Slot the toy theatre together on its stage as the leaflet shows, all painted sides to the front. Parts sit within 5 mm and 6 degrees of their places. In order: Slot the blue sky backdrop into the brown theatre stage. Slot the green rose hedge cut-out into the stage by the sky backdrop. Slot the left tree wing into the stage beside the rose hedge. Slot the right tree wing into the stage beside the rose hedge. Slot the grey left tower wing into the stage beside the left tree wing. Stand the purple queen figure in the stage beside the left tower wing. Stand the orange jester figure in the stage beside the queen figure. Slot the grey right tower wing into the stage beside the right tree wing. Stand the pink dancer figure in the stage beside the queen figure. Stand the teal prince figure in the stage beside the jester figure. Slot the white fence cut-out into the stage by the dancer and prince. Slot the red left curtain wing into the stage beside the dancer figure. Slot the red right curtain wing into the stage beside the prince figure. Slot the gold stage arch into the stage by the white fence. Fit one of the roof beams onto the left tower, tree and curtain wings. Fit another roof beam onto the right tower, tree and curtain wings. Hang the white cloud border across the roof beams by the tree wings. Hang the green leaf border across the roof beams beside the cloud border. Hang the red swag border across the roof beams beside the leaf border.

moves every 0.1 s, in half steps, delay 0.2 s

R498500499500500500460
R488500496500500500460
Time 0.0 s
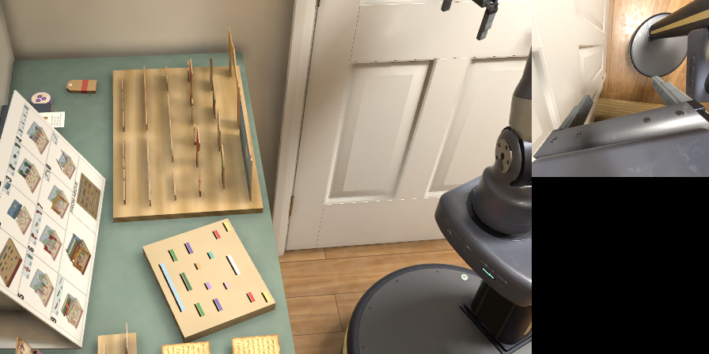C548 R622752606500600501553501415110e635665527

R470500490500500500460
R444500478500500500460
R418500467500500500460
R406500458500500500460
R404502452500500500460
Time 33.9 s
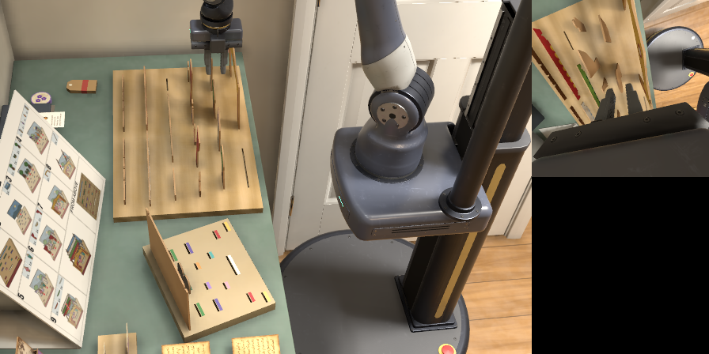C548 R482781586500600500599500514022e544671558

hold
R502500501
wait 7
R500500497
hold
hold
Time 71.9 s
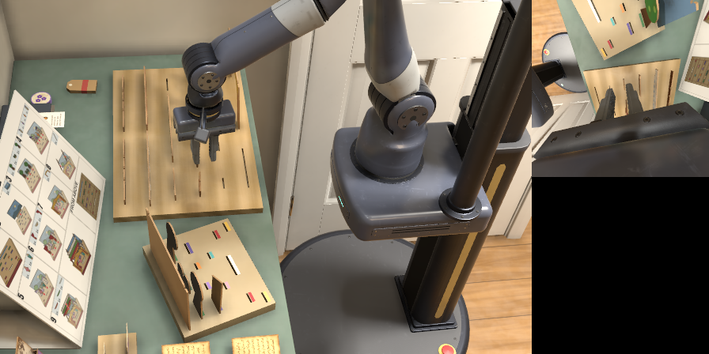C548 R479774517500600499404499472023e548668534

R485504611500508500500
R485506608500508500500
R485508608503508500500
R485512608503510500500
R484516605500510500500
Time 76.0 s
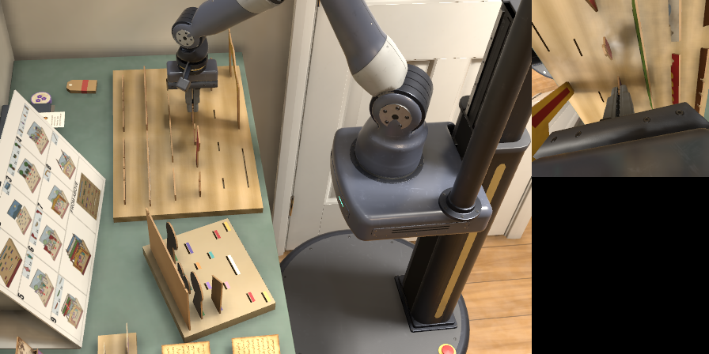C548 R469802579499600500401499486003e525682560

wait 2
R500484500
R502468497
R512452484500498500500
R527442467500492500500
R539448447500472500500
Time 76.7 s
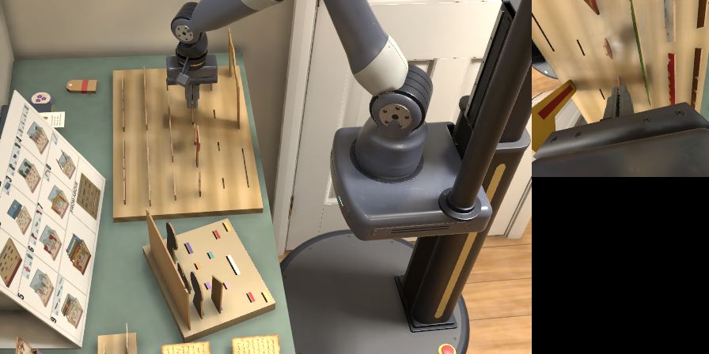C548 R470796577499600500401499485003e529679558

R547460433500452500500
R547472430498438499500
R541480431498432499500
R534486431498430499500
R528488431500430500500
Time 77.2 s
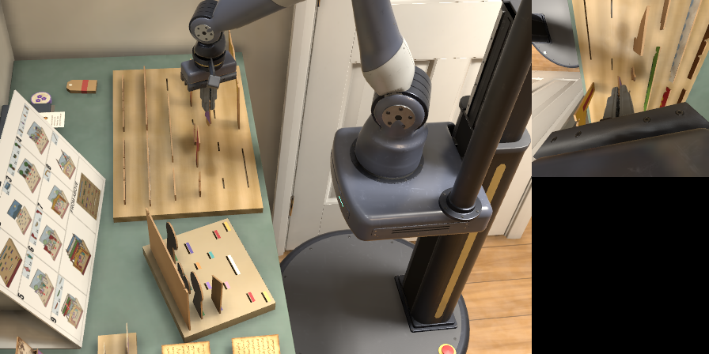C548 R480786562499600500414499449003e541671550

R522490429500430500500
R518490429500432500500
R512492427498432499500
R506492425498430499500
R500494426500430500500
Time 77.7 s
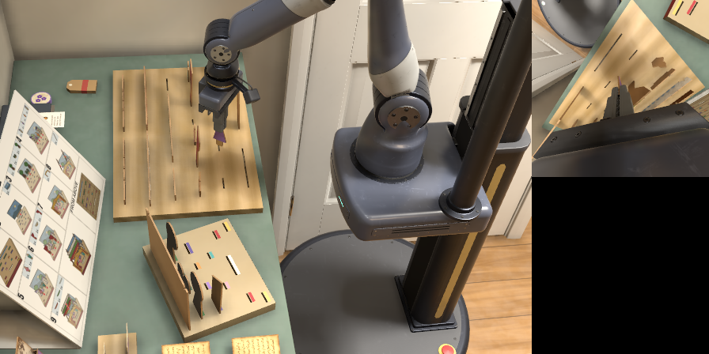C548 R487783540499600500470500405003e550667541

R497494426500430500500
R496496425498430499500
R494498424498430499500
R493498425499430502500
R493496428499432502500
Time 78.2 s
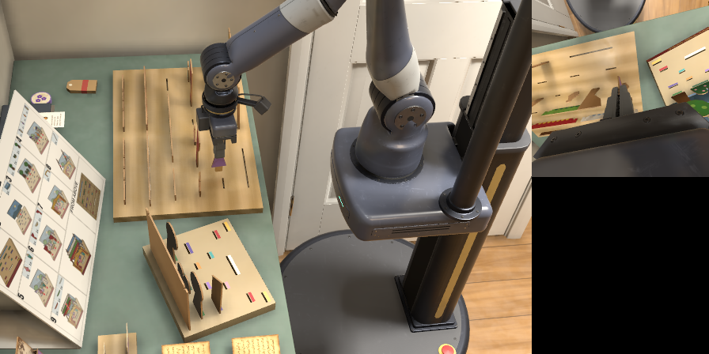C548 R487782521500600500530500405003e549668536

R493498425500430500500
R493500425498430499500
R495500426498430499500
R495500426500430500500
R495502426499432502500
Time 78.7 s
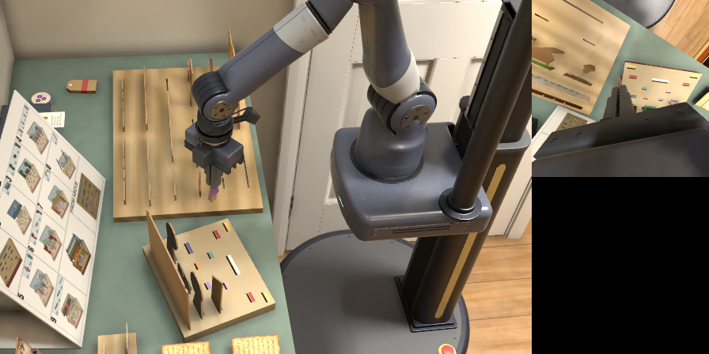C548 R485782501499600500582500443003e546670528

R497504426497432500500
R497506426498430499500
R499508424500430500500
R498514422499432502500
R501522418499438502500
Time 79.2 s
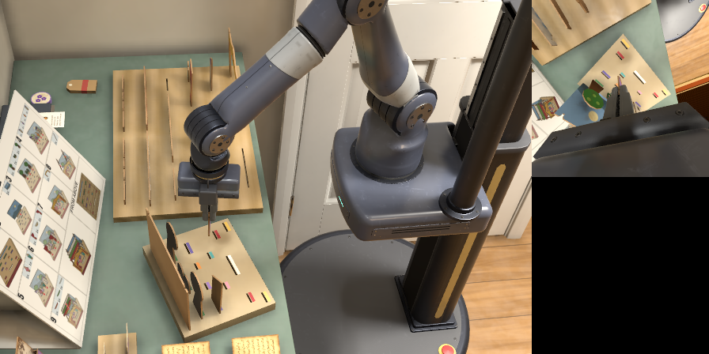C548 R484784478500600500599500512003e541675516

R500536426500458500500
R500548443500480500500
R499546467
R500536490
R502518501497500500500
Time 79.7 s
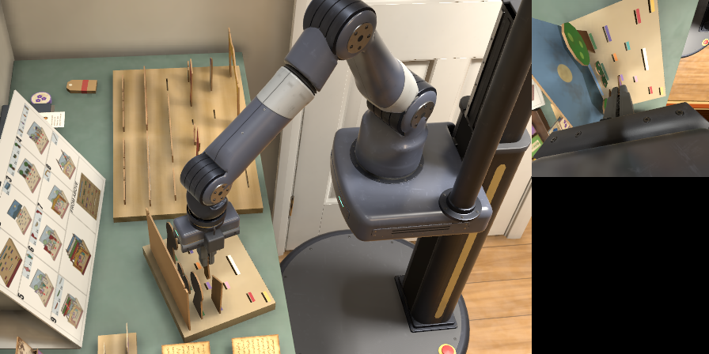C548 R484794460500600500590500544003e535683504

hold
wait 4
R502498504
R501498506
hold
hold
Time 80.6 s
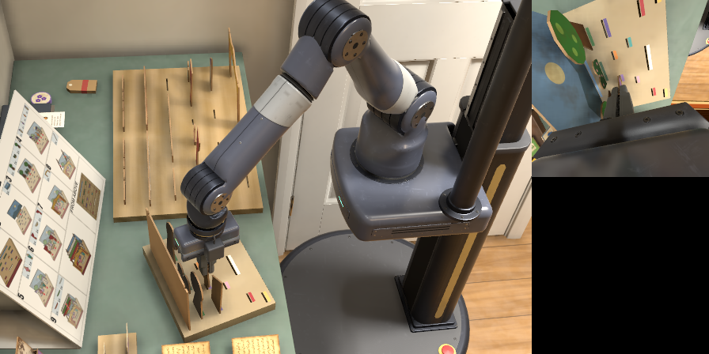C548 R484796460499600499590501544003e534684503

hold
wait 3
R500500503500500500505
R500502503
R500506503
R502510501
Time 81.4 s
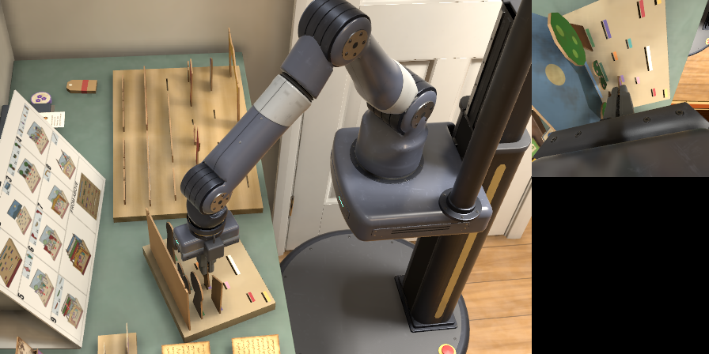C548 R484797460500600499590501544003e534684503

R502514501
R502516501
R500514503
R500510503
R500506503
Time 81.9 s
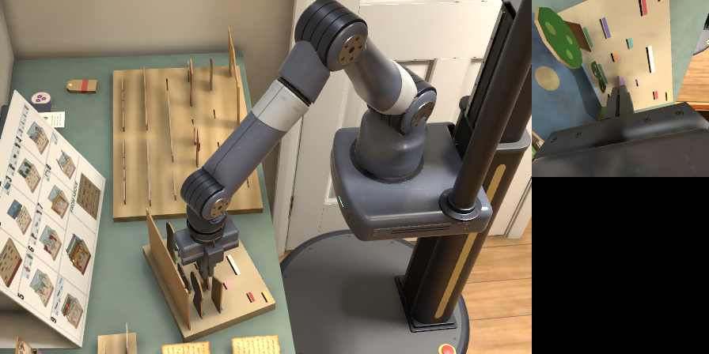C548 R484800460500600499590501544003e533686502

hold
hold
R502498501500500500513
R502496501
hold
R500492503
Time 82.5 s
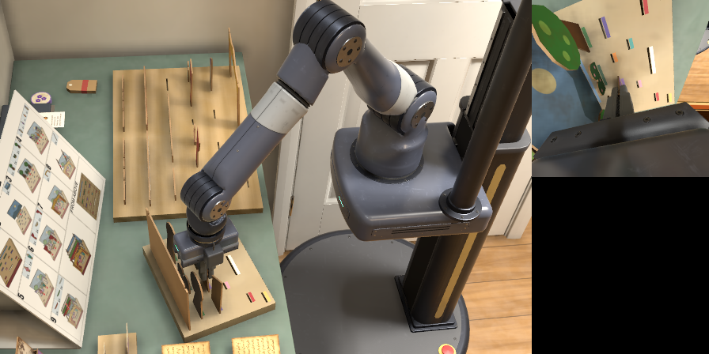C548 R484801460500600499590501544009e532686502

R501478506
R500458513500500500506
R499438534500502500500
R495426561500506500500
R493434584500512500500
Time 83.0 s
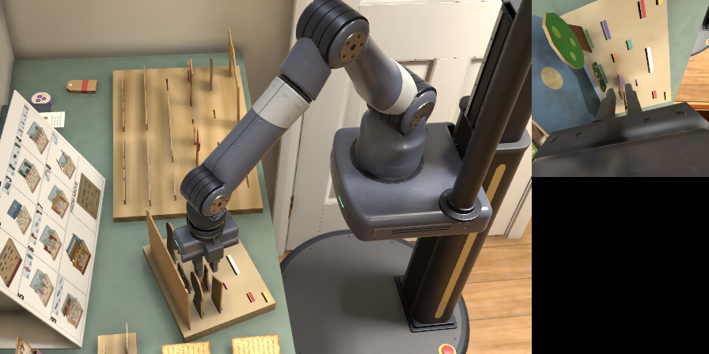C548 R484795462500600499590501544022e535682506

R492450598500516500500
R490464607500518500500
R491474610502518501500
R490480612502518501500
R490486612501518498500
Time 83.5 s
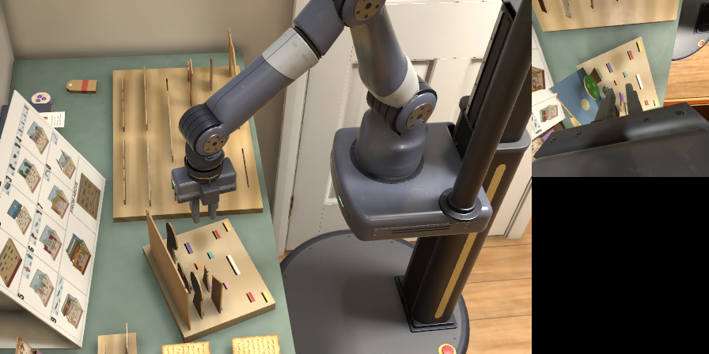C548 R481781484499600499594501533022e541674519

R490498612501518498500
R492510606502518501500
R493528587502514501500
R494542562
R498546533
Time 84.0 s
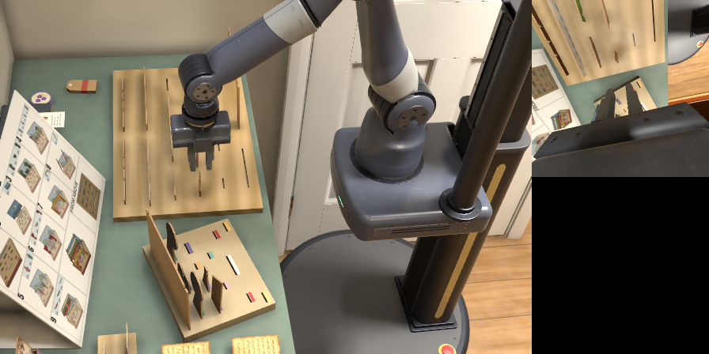C548 R478780516499600499599501515022e543670533

R499538512
R502520501
hold
hold
R500500500
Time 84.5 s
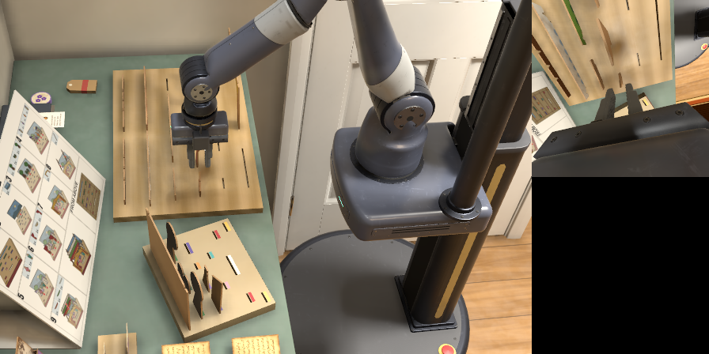C548 R477790523499600500599501514022e538673534

hold
hold
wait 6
R501512498
R501526498
R503542500
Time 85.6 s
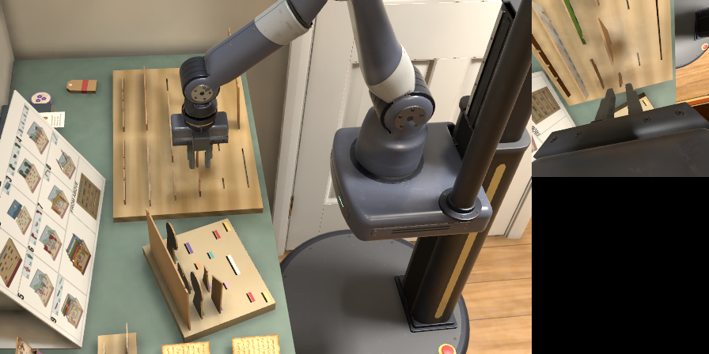C548 R477790522499600500599501514022e538673534

R502550501
R502542501
R502528501
R502512501
hold
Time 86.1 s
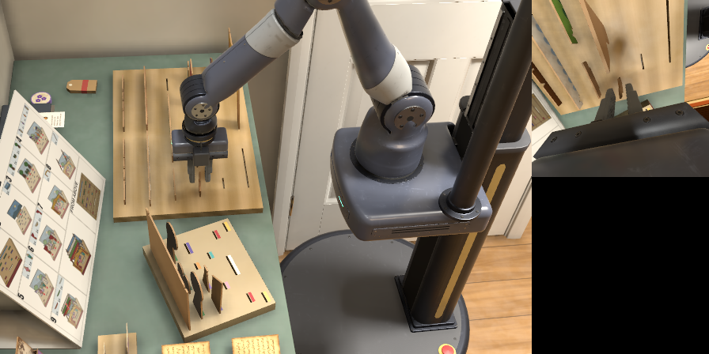C548 R477802522499600500599501514022e530677532

hold
R502500501500500500478
hold
hold
hold
hold
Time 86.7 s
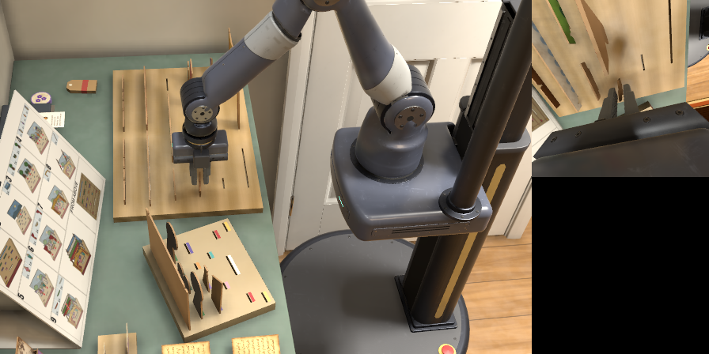C548 R477802522499600500599501514005e530678532

hold
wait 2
R500484500
R501466498500502500500
R501446488500506500500
R502436477500514500500
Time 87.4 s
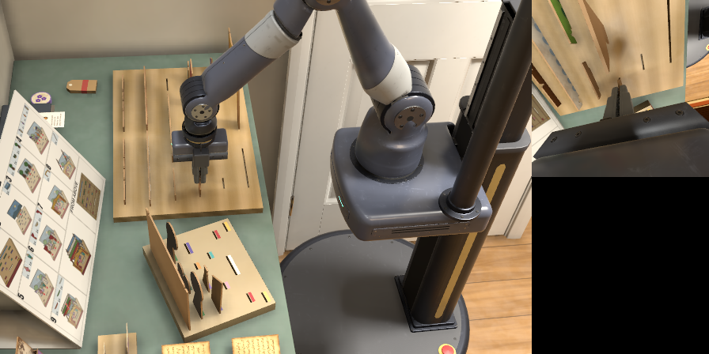C548 R477800522499600500599501514003e530677532

R502444467500536500500
R501462461498556499500
R501474461498568499500
R501480461499572502500
R503486462499570502500
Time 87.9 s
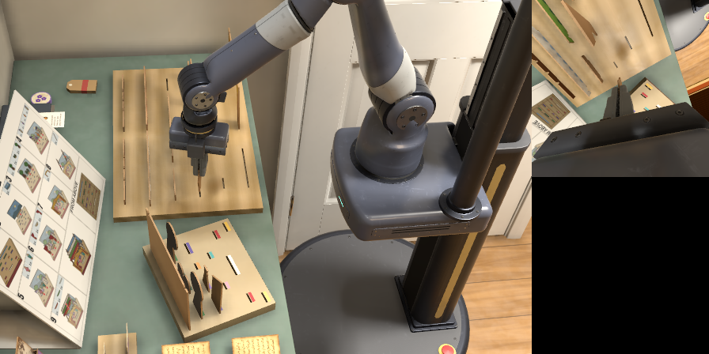C548 R477787514500600500598500481003e539673531

R502488464500570500500
R500490463498572499500
R500492463498572499500
R502494464500570500500
R501494461500572500500
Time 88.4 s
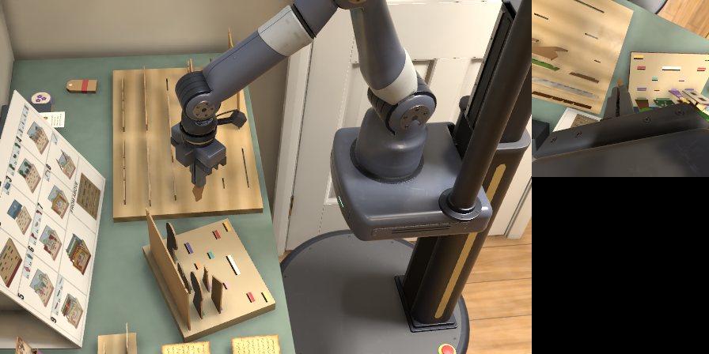C548 R477783502499600500560500420003e540673526

R502494464500572500500
R500494463497572500500
R500498463497572500500
R502500464500570500500
R502500464500572500500
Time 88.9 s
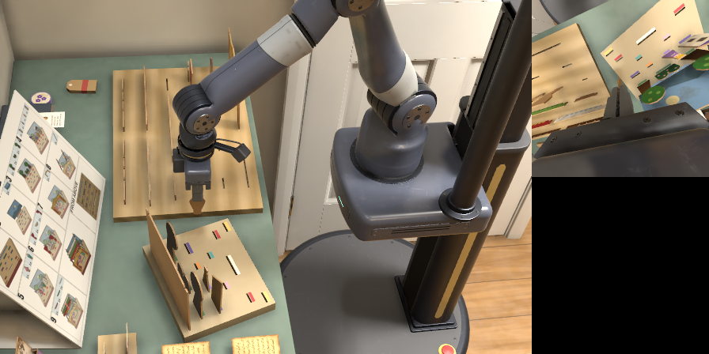C548 R478782493499600499503499400003e540673523

R502500464500572500500
R500502463500570500500
R500506463500572500500
R500512463497572500500
R503520462497568500500
